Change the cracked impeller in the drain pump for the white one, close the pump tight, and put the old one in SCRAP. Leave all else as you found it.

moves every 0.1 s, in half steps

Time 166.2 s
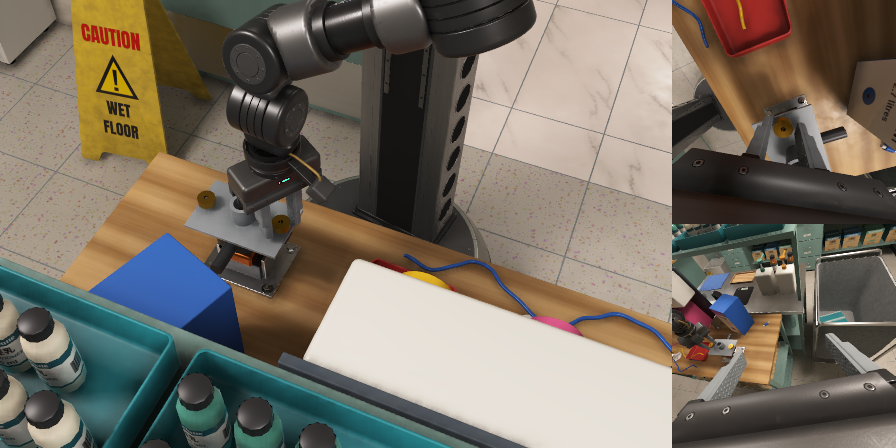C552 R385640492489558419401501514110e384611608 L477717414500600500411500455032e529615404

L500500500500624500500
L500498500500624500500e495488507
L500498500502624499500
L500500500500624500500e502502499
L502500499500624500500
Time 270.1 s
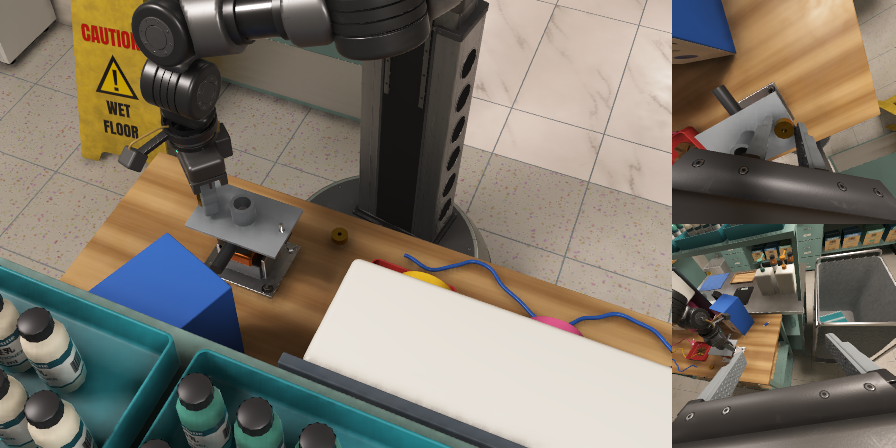C552 R385640491489558419401501514110e384611608 L451718426500600500449500586032e507626416

L500498503498378501500e498500501
L500500500498378501500e500500500
L500500500500376500500e500500500
L502500499500376500500e497498502
L500500500500378500500e500500500
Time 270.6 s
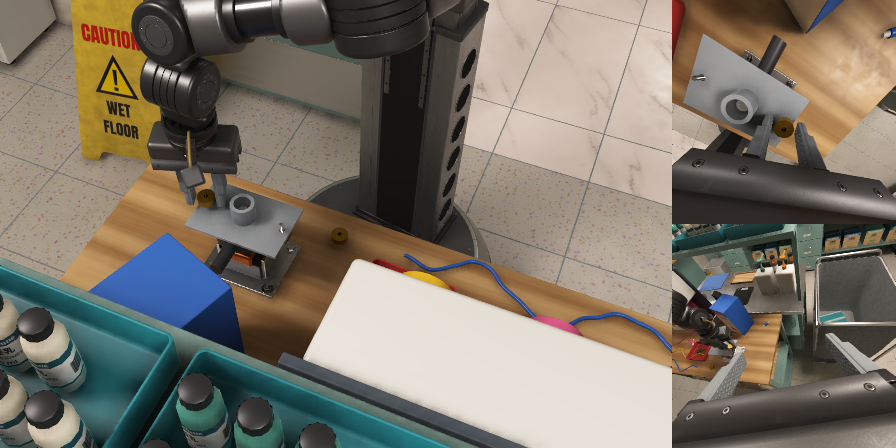C552 R385640491489558419401501514110e384611608 L451718426500600500400500498032e507626416

L500500500498378501500e500500500
L500500500498376501500e502502499
L500498500500378500500e502500499
L500500500501378502500e500498500
L500500500501378502500e502500499
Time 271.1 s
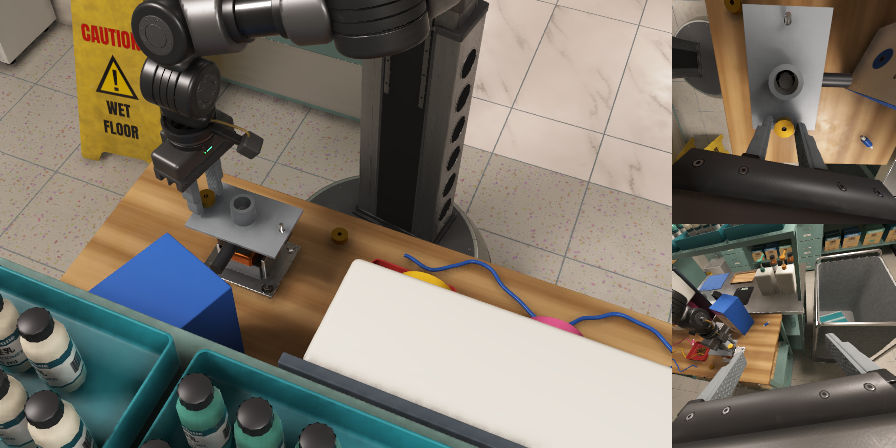C552 R385640492489558419401501514110e384611608 L450718426500600500452500412032e507626416

L502500499498376501500e500500500
L502500499500378500500e498500501
L501500502500376500500e497500502
L500500500501376502500
L500500500498402501486
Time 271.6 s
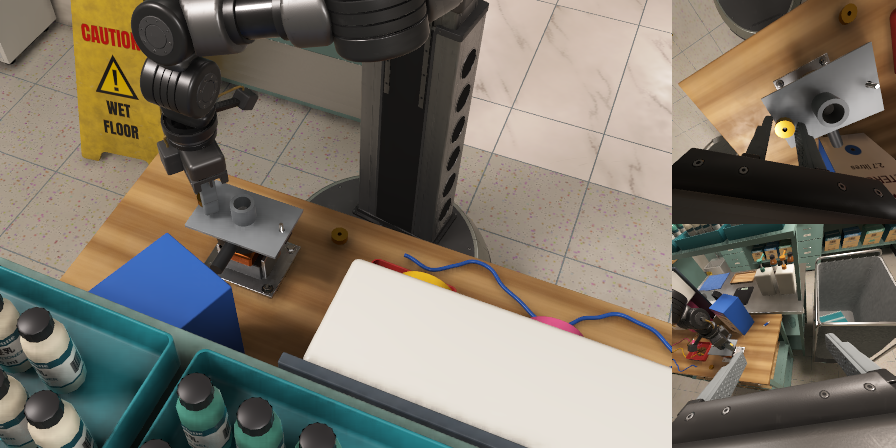C552 R385640492489558419401501514110e384611608 L450718426500600500553500415032e507627416

L502500499500448500500
hold
hold
hold
hold
L501500502500526500493e500486503
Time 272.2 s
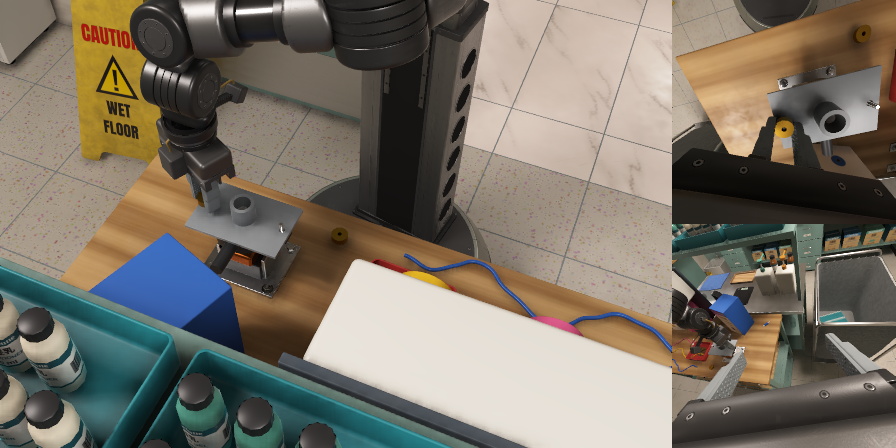C552 R385640492489558419401501514110e384611608 L451718426500600500563500423024e507629415

L501500502500570500504
L501500502500606500500
L501500502500622500500
L501500502502624499500e493468513
L501500502500622497500
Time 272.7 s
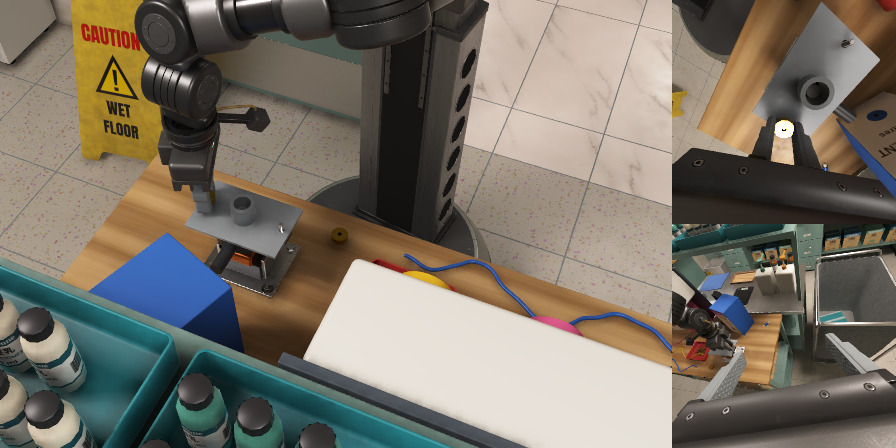C552 R385640492489558419401501514110e384611608 L450718426500600500486500401023e506623417

L501500502499622498500
L500500500499622498500e491470517
L500500500499622498500
L502500499499624498500
L502500499499624498500e495488509
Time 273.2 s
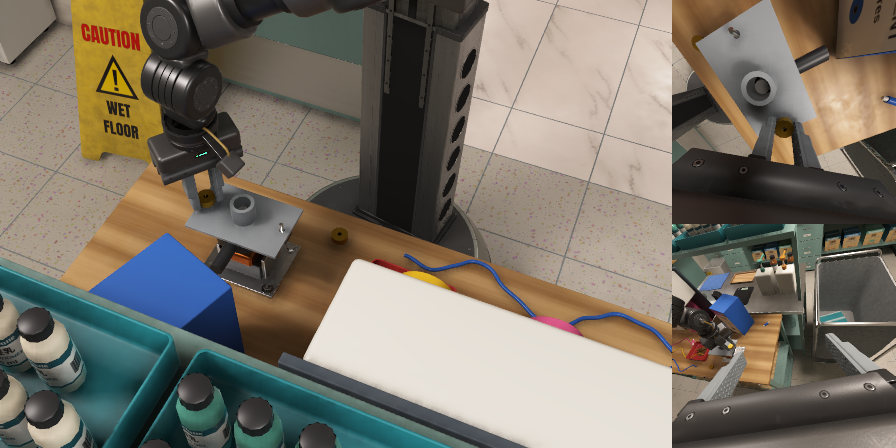C552 R385640492489558419401501514110e384611608 L451718426500600500407500463023e504615421

L500500500499624498500e498496504
L500500500500622497500e499508498
L500500500502622499500
L500502500502620499500e498500501
L500502500499622498500e500502500
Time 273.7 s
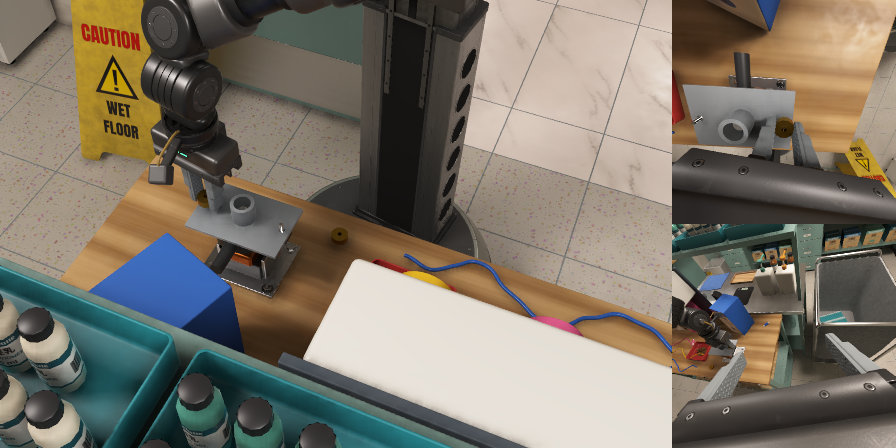C552 R385640492489558419401501514110e384611608 L451718426500600500422500563023e504615422

L500502500500622500500e500506497
L500502500500624500500e498500501
L500502500500622500500e498500501
L498502501499624498500e497502502
L498502501500622497500e497502502
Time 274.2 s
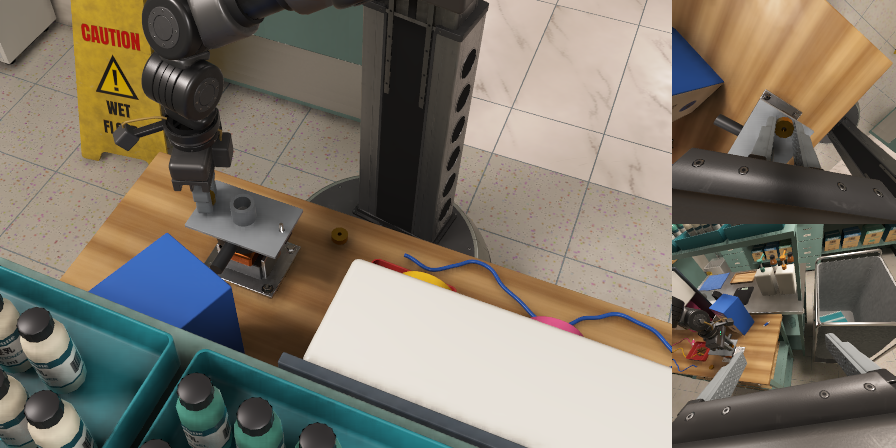C552 R385640492489558419401501514110e384611608 L451718426500600500517500599023e504615421

L498502501500624497500e498502501
L498502501502624499500e500502500
L498502501502624499500e500500500
L498502501502622499500e500500500
L498502501502622499500
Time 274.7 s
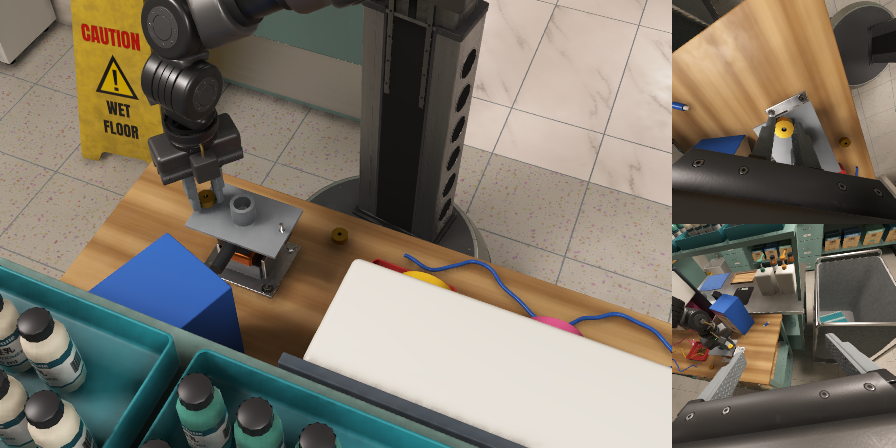C552 R385640492489558419401501514110e384611608 L451718426500600500594500534023e504615421

L500502503502598499500
L500502503500554500500
hold
hold
hold
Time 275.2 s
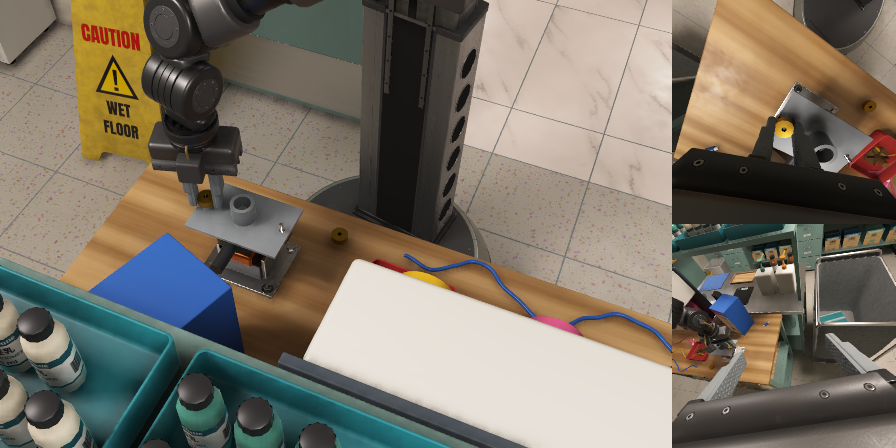C552 R385640492489558419401501514110e384611608 L451718426499600500599501490023e504613423

L500500500500500500500
hold
hold
hold
L500500500500500500510
L500500500500500500509
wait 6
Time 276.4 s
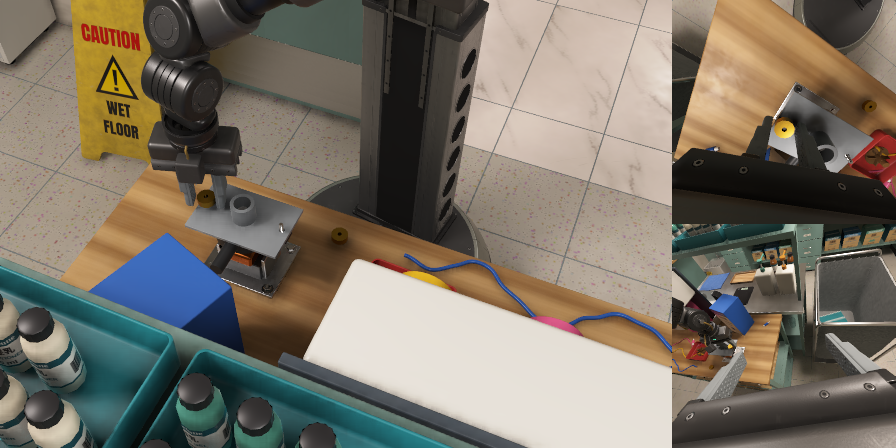C552 R385640492489558419401501514110e384611608 L450718426499600500599501489032e504613423

L501500502500496500500
L501500502500460500500
L501500502500416500500
L500500500500386500500
L500500500500380500500
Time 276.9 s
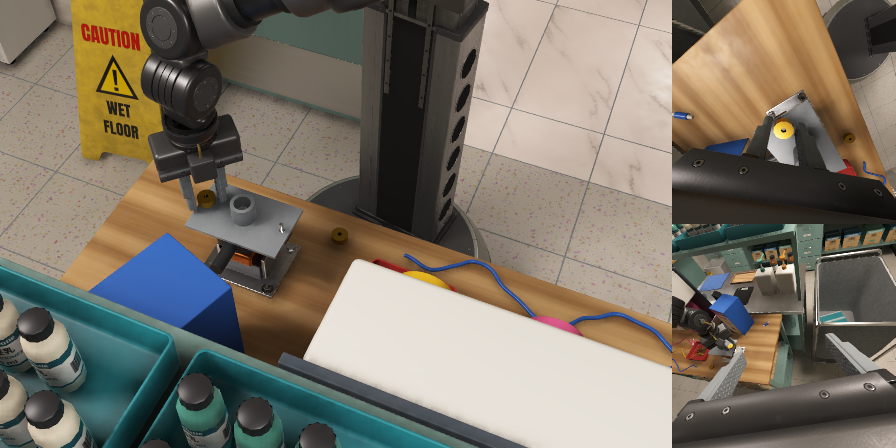C552 R385640492489558419401501514110e384611608 L451718426500600500589500545032e504616421

L500500500500376500500
L500500500500376500500
L500500500498376501500
L500500500498378501500
L501502502500378503500
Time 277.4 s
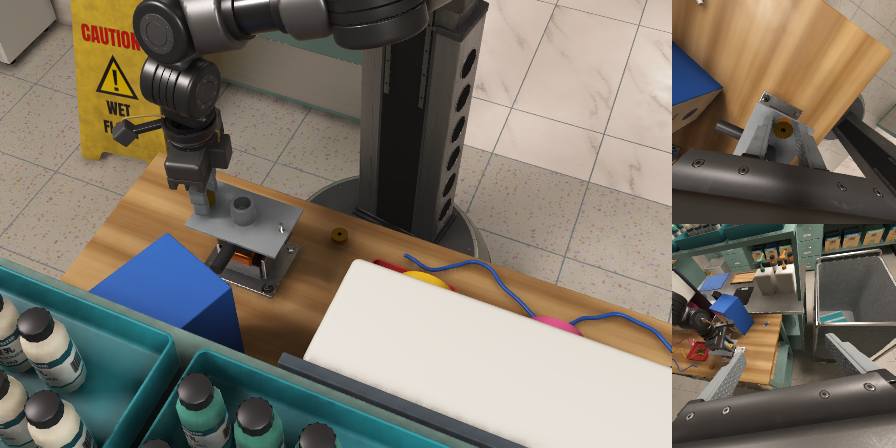C552 R385640492489558419401501514110e384611608 L450718426500600500504500600032e506624417

L502500499501378502500e503512495
L502500499500378500500
L500498500500378500500e497498502
L498500501498378501500e498500501
L500500500498376501500e498498501
